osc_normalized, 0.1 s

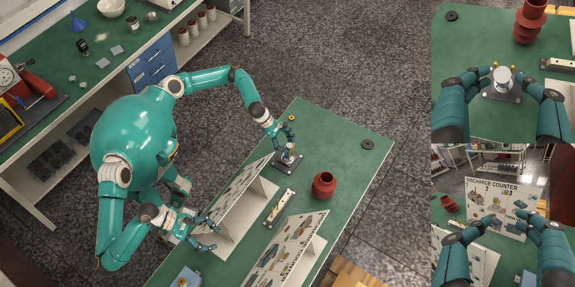R 519 -344 336, 89 13 -44, 15 -99 1, 42, tips 0 -30 145, 12 30 147, -12 29 146. L 624 237 137, 66 -4 -75, -12 -99 -5, 43, tips 0 31 146, 12 -29 147, -12 -29 147. Base. Camera 783 -717 1531, -28 50 -82, 92 38 -8

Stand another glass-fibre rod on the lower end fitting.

[0.000, 0.000, 0.000, 0.000, 0.000, 0.000, 0.33, 0.000, 0.000, 0.000, 0.000, 0.000, 0.000, 0.000, 0.000, 0.000, -0.044, 0.003, 0.082, 0.000, 0.000, 0.000, 0.32, 0.000, 0.000, 0.000, 0.000, 0.000, 0.000, 0.000, 0.000, 0.000, 0.000, 0.000, 0.000]
